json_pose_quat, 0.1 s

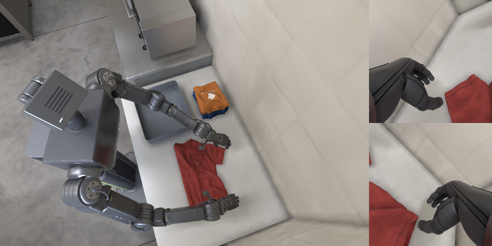R 605 -226 95, 7 3 -100, 93 36 7, 37, tips 13 14 104, 17 64 106, 3 64 105, -11 65 102, -23 66 91. L 599 55 92, 13 -3 -99, -97 21 -14, 37, tips 13 -15 104, 18 -64 105, 3 -64 105, -11 -65 103, -23 -66 91. Base. Camera 441 -277 1208, -4 40 -92, 100 -1 -5
{"right": {"position": [0.605, -0.226, 0.095], "rotation": [0.019, 0.563, 0.825, 0.030], "gripper": 0.037, "thumb": [0.013, 0.014, 0.104], "index": [0.017, 0.064, 0.106], "middle": [0.003, 0.064, 0.105], "ring": [-0.011, 0.065, 0.102], "little": [-0.023, 0.066, 0.091]}, "left": {"position": [0.599, 0.055, 0.092], "rotation": [0.043, -0.626, 0.777, -0.054], "gripper": 0.037, "thumb": [0.013, -0.015, 0.104], "index": [0.018, -0.064, 0.105], "middle": [0.003, -0.064, 0.105], "ring": [-0.011, -0.065, 0.103], "little": [-0.023, -0.066, 0.091]}, "base": [0.000, 0.000, 0.000]}

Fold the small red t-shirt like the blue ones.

{"right": {"position": [0.605, -0.225, 0.069], "gripper": 0.038, "thumb": [0.013, 0.014, 0.105], "index": [0.018, 0.065, 0.105], "middle": [0.003, 0.065, 0.105]}, "left": {"position": [0.599, 0.055, 0.067], "thumb": [0.013, -0.014, 0.104], "middle": [0.004, -0.065, 0.105], "little": [-0.023, -0.067, 0.092]}}
